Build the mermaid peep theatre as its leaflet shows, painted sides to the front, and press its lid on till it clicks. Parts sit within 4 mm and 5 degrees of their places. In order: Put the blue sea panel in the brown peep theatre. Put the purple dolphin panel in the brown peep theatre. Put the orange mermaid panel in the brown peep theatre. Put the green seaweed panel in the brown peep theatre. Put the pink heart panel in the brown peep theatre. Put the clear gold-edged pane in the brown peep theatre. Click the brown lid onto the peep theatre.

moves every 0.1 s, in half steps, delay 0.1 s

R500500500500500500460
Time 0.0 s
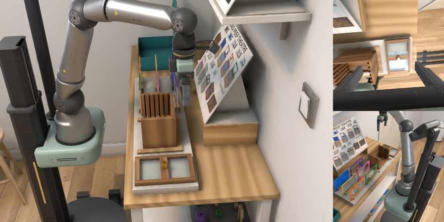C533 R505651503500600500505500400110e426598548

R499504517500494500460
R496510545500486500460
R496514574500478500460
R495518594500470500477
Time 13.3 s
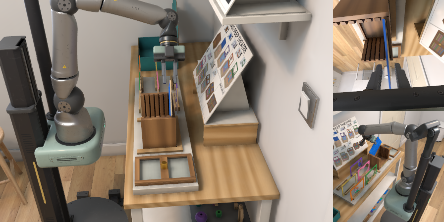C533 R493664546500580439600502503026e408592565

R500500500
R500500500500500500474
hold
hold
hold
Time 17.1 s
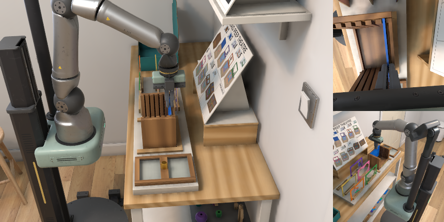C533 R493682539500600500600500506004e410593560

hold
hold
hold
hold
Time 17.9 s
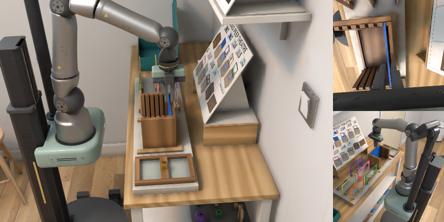C533 R493676541500600500600500506010e408593561

R510494577
R512506588500500500516
R514514594
R512514595
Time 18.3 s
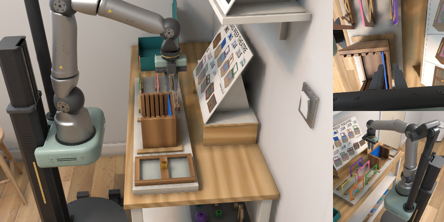C533 R495676559500600499600500506026e408592563

R512512595
R514512594
R514512594
R512510590
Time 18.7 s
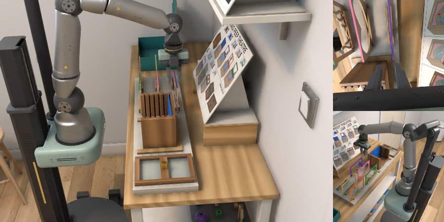C533 R498678580500600499600500506026e412593565

R508510574
R508508552
R504504528
hold
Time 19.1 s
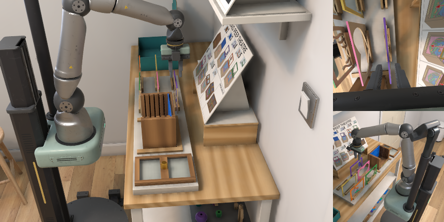C533 R499680594500600499600500506026e417594567

hold
hold
R500514500
R500528500
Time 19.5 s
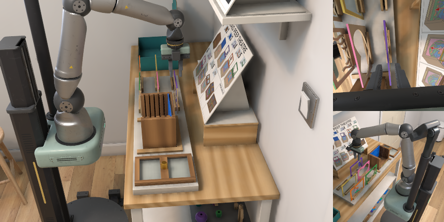C533 R499681595500600500600500506026e418594567

R500534500501498502500
R500530500
R500518500502500499500
hold
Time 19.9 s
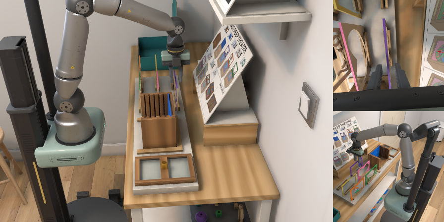C533 R499687595499600500600501507026e420595567

hold
R502500499500500500474
hold
hold
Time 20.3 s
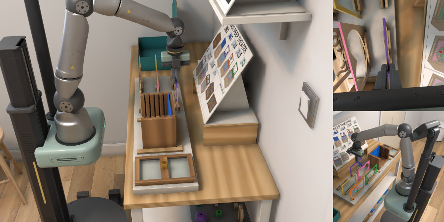C533 R499688595500600501600500506003e420595567

hold
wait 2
R500474500
R500446500
R498422501
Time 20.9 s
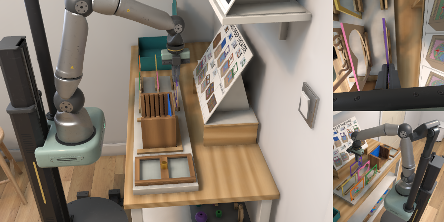C533 R499684595500600501600500506003e419595567

R500406500
R499400498
R498402494
R496410476
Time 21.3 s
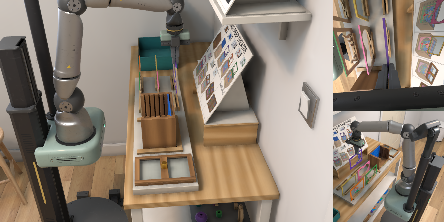C533 R499663594500600501600500507003e414593567

R492424455
R485454431
R482482411
R478498402
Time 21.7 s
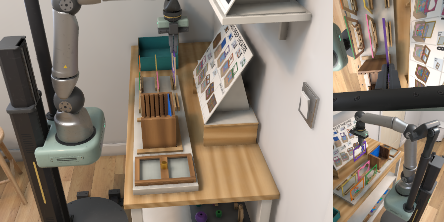C533 R497649582500600501600500506003e409593566

R478504402
R479508403
R480508401
R480506401
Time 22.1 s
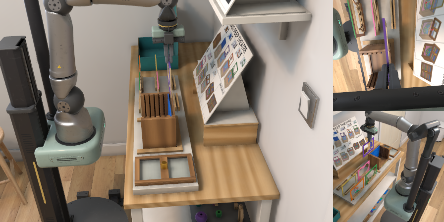C533 R492650560500600501600500507003e402592564

R479506406
R483506423
R489504443
R495502470
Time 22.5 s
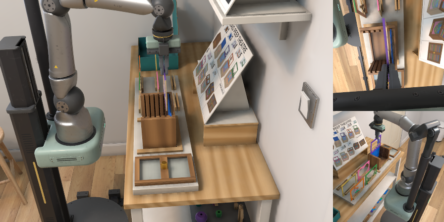C533 R489652541500600501600500506003e401592563

R499500491
R500500500
R500500500
R500502500
R500512500500502500500
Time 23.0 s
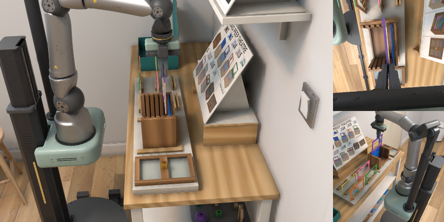C533 R488652539500600501600500506003e401592563

R500526500
R498536501
R500544500
R500566500
